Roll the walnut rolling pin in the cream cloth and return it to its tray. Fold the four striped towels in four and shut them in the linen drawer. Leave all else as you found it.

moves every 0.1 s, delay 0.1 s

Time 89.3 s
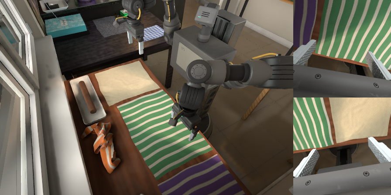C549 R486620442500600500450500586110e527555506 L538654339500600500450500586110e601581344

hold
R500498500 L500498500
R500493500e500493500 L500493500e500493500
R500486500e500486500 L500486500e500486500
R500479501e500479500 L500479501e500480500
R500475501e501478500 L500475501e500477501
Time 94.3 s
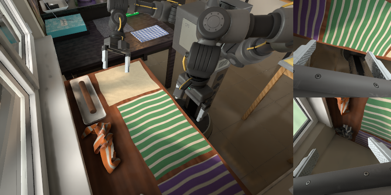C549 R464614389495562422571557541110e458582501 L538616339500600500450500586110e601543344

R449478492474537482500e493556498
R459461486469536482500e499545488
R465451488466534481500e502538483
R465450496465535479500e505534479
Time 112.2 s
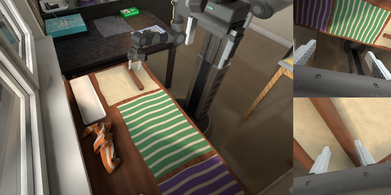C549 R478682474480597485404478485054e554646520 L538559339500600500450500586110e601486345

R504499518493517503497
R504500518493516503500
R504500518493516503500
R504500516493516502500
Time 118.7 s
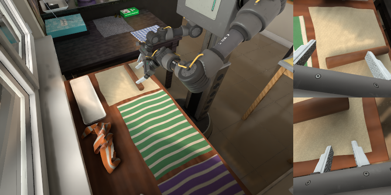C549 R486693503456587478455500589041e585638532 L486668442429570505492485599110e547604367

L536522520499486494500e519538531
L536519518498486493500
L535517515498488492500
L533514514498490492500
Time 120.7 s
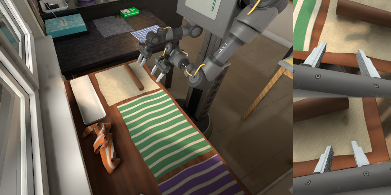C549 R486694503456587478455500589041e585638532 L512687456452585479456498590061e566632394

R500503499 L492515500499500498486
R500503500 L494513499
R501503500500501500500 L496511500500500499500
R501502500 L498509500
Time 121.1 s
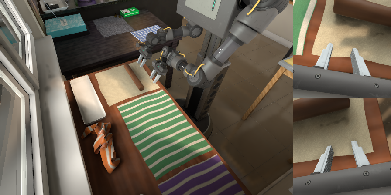C549 R486695502455587478455500589041e585638532 L509693455455586478456500590040e566633398

R501502500e499500508 L499508500
Re497500514 L500506500
L500504500
R500501500e498500508
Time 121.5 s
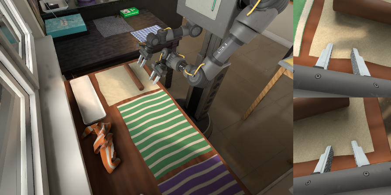C549 R487696502455587478456500590041e585638534 L509696455455586478456500590040e567634399

Re499500505
hold
hold
hold
L500501500
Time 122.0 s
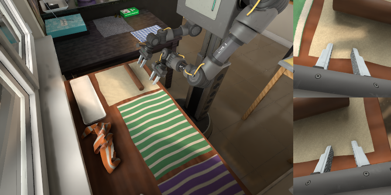C549 R487696502455587478456500590041e584638536 L509696455455586478456500590040e567634399

R499501500 L499502500
L499502499
R499502499 L499502499
R499502499500500500497 L498503499
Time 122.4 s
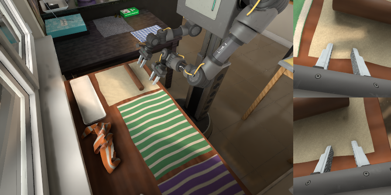C549 R486696502455587478456500590041e584638536 L509696455455586478456500590040e567634399

R499502499500500500508
R499503500 L499503499
R499503500
R499503499500500500494 L499503500500500500493
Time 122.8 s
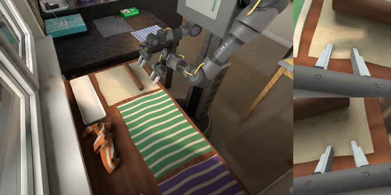C549 R486696502455587478456500590039e584638536 L509696455455586478456500590040e567634399

R500503499
R501503498500500500493 L498503501500500499490
R501503498 L498503502
R501503498501500499495 L498503502500500500492
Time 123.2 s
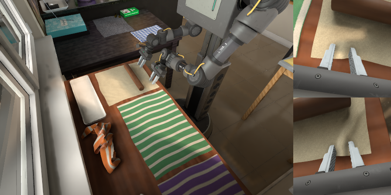C549 R486696501454586478456500590029e584638535 L508696456455587478456500590031e566634399

R501503497 L498503502500500500500
R501503498500500499495 L499503501500500500496
R501503498 L499503502
R501503499500500500495 L499503502500500499494
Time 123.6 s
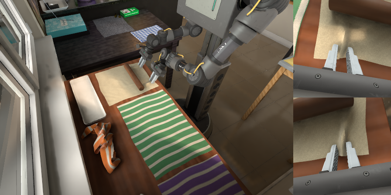C549 R487696500455586477456500590019e585638534 L508696457455586478456499590019e566634400

R501503498 L498503502
R501503498501500499495 L498503502499500499496
R501503497
R501503498501500499497 L499503501500500500497
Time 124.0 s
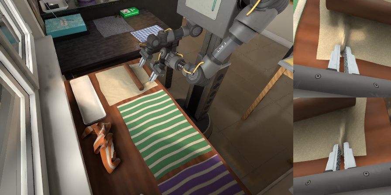C549 R487696499455586477456500590009e585638534 L507696458455587478456500590010e566634402

R501503498500500500500 L499504502
R501503498500500500495 L499504502
L499503502
R501504498 L499503502
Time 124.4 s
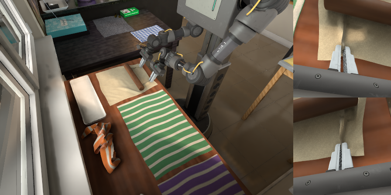C549 R488696498455586478456500590002e586638533 L507696459455586478456500590007e565633402

hold
R501503499
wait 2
R501504499
hold
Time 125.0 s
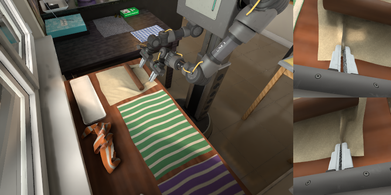C549 R488696498454586478456500590002e586637532 L506696459455586478456500590007e565633403

hold
hold
hold
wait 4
Le496497500
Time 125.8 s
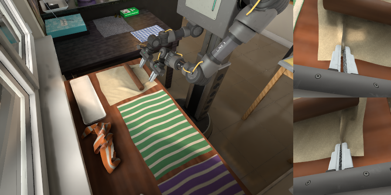C549 R488696498454586478456500590002e586637532 L506696459455586478456500590007e565633403

hold
R500504500 L499504500e491495502
Le490495503
Le490494504
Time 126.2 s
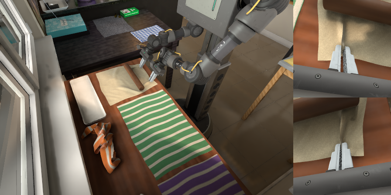C549 R488696498454586478456500590002e586637532 L506696459454586478456500590007e563632403

Le491494505
Le489493506
Le488493507
R500502500 L500502500
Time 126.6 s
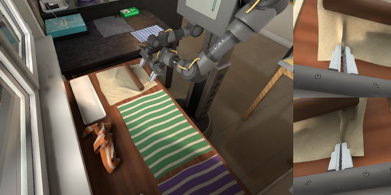C549 R488696498454586478456500590002e586637532 L506696459454586478456500590007e559629404

R500500500 L500500500
R499497499 L499497499500500500500
R498494499 L498494499
R497492498 L498492499499500501500
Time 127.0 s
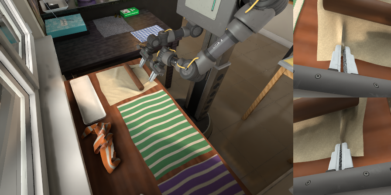C549 R487696498455587478456500590002e586638532 L506696459454586478456500590007e557629405

R497491499499500501500 L498492499
R496490498 L497491498
R494489498 L495489497
R492487496 L494487497499500501500
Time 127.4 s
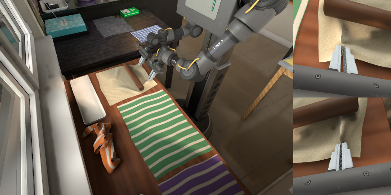C549 R486692497454586477456500590002e585638532 L505692458454586477456500590007e558629405

R492485496 L492485496
R491484495499500501500 L491485496
R490486495 L490485495
R489487494 L489487494
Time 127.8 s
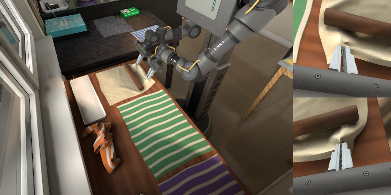C549 R483687496454586477456500590002e582639532 L502687457453585477456500590007e559630405

R488488494501500499500 L488488494
R487489493 L487489493501500499500
R485490492 L486489493
R485492493500500499500 L485491493501500499500e494496504
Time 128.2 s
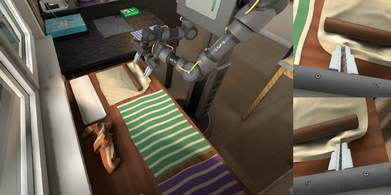C549 R477681493454586477456500590002e576641530 L497681454454586477456500590007e560630405

R486494493501500498500e481506488 L485494493500500499500e492494504
R485497493501500497500 L484497493501500498500
R485500492502500497500 L485500493501500497500
R485501492502501496500 L485501493502500496500
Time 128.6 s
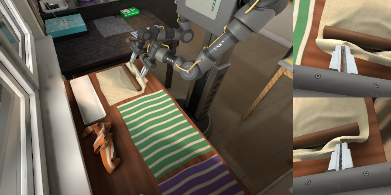C549 R471679490457588478455501590002e569644524 L491679452456587478456500590007e557629406

R485501494502500496500 L485501492502500496500
R486502493501500496500 L486501494502500496500
R488503493502500496500 L488502493502500497500
R489503494503500496500 L489504494502500496500
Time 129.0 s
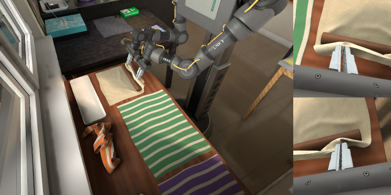C549 R466680487462590481456501590002e559646522 L485680449461590481456500590007e554626406

R490505495502500496500 L489505495502500496500
R490507496502500496500 L490507496502500496500
R490509495502500496500 L491508495502500496500
R491509495502500496500 L492508495502500496500
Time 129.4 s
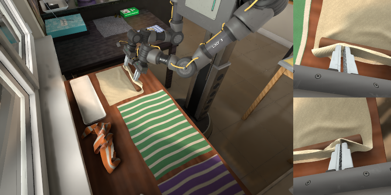C549 R462682485466593483456500590002e551646522 L481682447466592483456500590007e551624407

R492508496502500496500 L493508495502500496500
R495507497501500496500 L494507498502500496500
R497505498501500497500 L496505498502500497500
R499503499501500498500 L498503499
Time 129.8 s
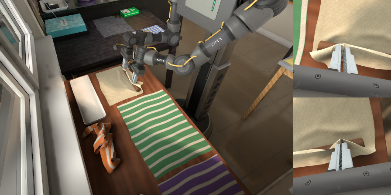C549 R459685484471595486456500590002e545646521 L478685445471595485456501590007e548621408

hold
hold
hold
R498500499 L498500499
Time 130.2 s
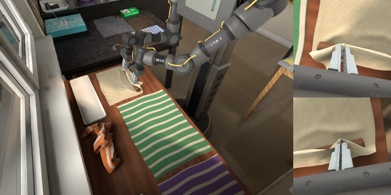C549 R458686484473595487456500590002e543646520 L477686445472595486456500590007e547621408

R495500498 L495500498
R491501496 L492500496
R489501495 L490500495500499500500
R489500494500500501500 L489500494
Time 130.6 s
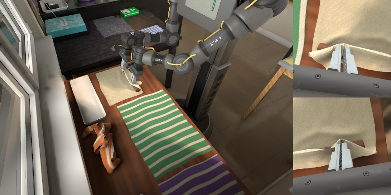C549 R456686482473595486456500590002e542646520 L475686444472595486456500590007e546620408

R490500495 L489500495e490490500
R491501496 L491501495
R491502496499500500500 L491501496
R492503496 L493504496
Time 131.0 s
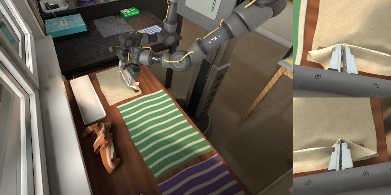C549 R452687481473595487456500590002e537646519 L471686442472595486455500589007e543616408

R493504496 L493504496
R493504497 L493504496
R494503497 L494503497
R496503498 L496503499
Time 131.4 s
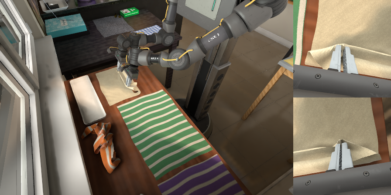C549 R449688479473595486456500590002e534646518 L468688440472595486455500589007e541614408

R498502498 L498502499e496494501
R499501499
R500500500500500500510 L499500499500500500504
R499500501500500500509 L501500499
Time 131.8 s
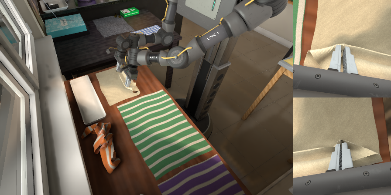C549 R448689478473595486456500590002e533645518 L467689440472595486455500589007e539612409

R498500503500500500520 L501500497500500500515
R497500505 L503500494
R496500506500500500523 L503500492500500500512
R496500506 L503500492
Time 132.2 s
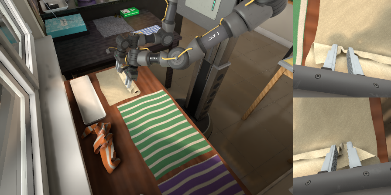C549 R447689480473595486456500590029e533645518 L468689438472595486455500590029e540612408

R496499504 L501500494
R496499502 L498499496
R495498500500500501504 L495497497500500501504
R493497498500500502500 L493496496
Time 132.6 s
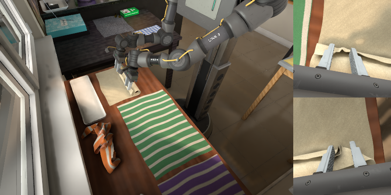C549 R445689481472595486456501590038e532645517 L468688436472595486455500589038e540613405

R491495496499500502500 L492495495499500502500
R491493495 L492494495
R493492496499500502500 L493493496499500502500
R495491497499500502500 L495490497499500502500
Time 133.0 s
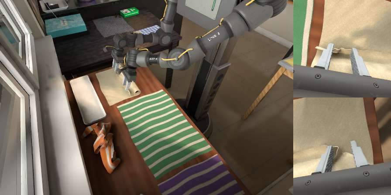C549 R442687480470594485456500590038e530644516 L465686434470594485455500589038e539612405

R496489499499500502500 L497488497499500502503
R496485500499500502500 L497485497499500503500
R497483500499500503500 L498484497499500503500
R497483500499500503500 L498484497498500502500
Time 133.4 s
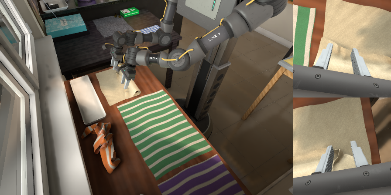C549 R440682479468593484456500590038e529644515 L463682433468593484455500589041e539611403

R497484501499500503500 L499484497498500502500
R498488501499500502500 L499487498499500502500
R499491501499500501500 L500491499499500502500
R500495500499500501500
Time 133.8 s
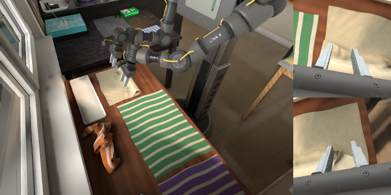C549 R439676480464592482456500590038e530644514 L463676432464592482455500589041e540612401

hold
hold
hold
L501498498500500501500
R502500501 L503497494
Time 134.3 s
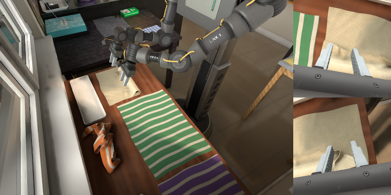C549 R439675480464591482456500590038e530644513 L463675432464591482455500590041e540612401

R505500502 L506495489499500502500e505504488
R507500503 L509493485499500502500e508506484
R508500505 L512491481499500503500e512509482
R509499506 L513491478499500503500
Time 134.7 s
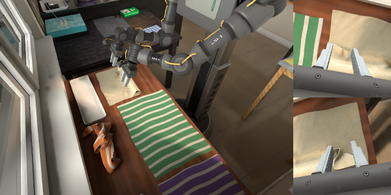C549 R440675480464591482456500590038e532645513 L464673429462590481456500590041e542613397

R511499507 L514490476498500503500
R513499507 L515489475498500503500
R514499508 L516490475498500503500
R514499508 L516491474498500503497
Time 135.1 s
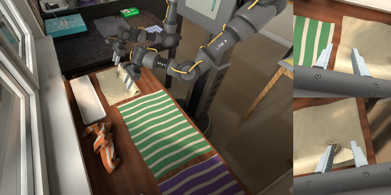C549 R445675483464591481456500590038e537645513 L470669419457588479456500590041e549618389

R513500508 L516493474498500503500e526517489
R513500508 L517493471498500503500e532521490
R513500509501500500500 L520493468498499504500e537521490
R513499508 L523492464498499504500
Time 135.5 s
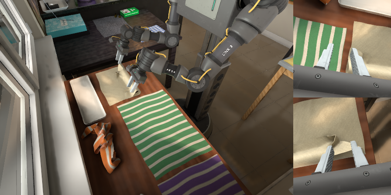C549 R450675486464591481456501590038e543645512 L477666408454586477456500590038e559625384

R512499507 L525492462498499504500
R511499506 L526492459498500504497e539512480
R509499505 L528492457497500504500
R507500504 L529492456497499504500
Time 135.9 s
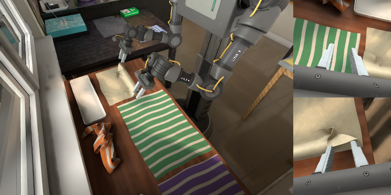C549 R455674489463591482456500590038e548646512 L486662393449582475455499589035e574632379

R506500503 L528492457498499505500
R503500503 L528493458498500505500
L527493459498500504500
R500500500 L526493461498500504497e539475451
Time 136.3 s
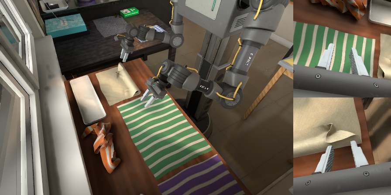C549 R457674491463591482456500590038e551645511 L498659376444578472455500589035e590631364

L524494465498500504500e540470454
L521495468498499504496e539470460
L518495473498499503500e534476472
L515496477498500503500
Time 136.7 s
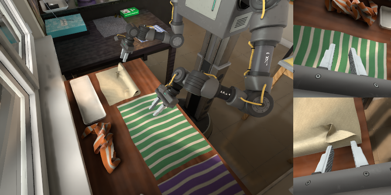C549 R457674491463591482456500590038e551645511 L507657363441575470455500589031e606620347

L511497484499500503500
L507498490499500503500
L503499496
hold
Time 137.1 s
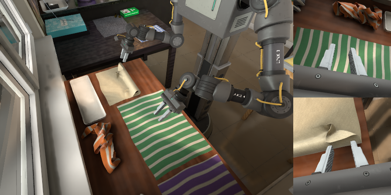C549 R457674491463591482456500590038e551645511 L513656354438571468454500589031e616614341

hold
R501502499501500498496
R504504497502500496490
R506507495503500494500
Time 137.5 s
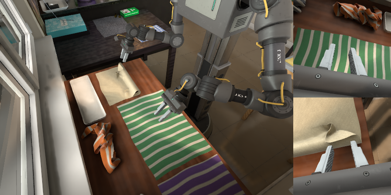C549 R457675491464592483456500590038e550645511 L513656354437571468454500589031e617614341

R508510494503500493495
R510513492503500492500
R511514491503500492494
R511513491503500493500
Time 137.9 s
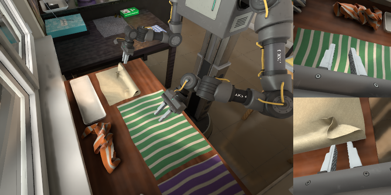C549 R461678488473595487456500590023e547646515 L513656354437571468454500589031e617614341

R509512492503500493495
R507511494503500494500
R504508496502500495500
R501506497
